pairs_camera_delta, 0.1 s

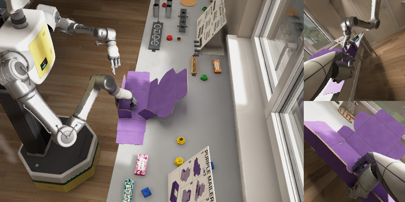R -156 24 1662, -11 67 73, 98 -3 18, 61, tips 12 12 135, 25 89 136, 7 90 135, -11 90 131. L -241 -201 1853, 9 87 48, -31 -44 85, 0, tips 27 -86 102, 31 -119 131, 5 -42 76, -10 -40 67. Base. Camera 2056, 2 -67 -74

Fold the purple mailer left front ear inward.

R: position x=-1 y=+4 z=+4 rotation rx=-0.3 ry=-0.9 rz=+0.8 grip=+1 thumb thumb_x=+0 thumb_y=+0 thumb_z=-1 index index_x=+0 index_y=+0 index_z=-1 middle middle_x=+0 middle_y=-1 middle_z=+0 ring ring_x=+0 ring_y=-6 ring_z=+0 | L: position x=+16 y=+12 z=-6 thumb thumb_x=+0 thumb_y=+1 thumb_z=+0 index index_x=+0 index_y=+0 index_z=+0 middle middle_x=+0 middle_y=+0 middle_z=-3 ring ring_x=+0 ring_y=-1 ring_z=-3
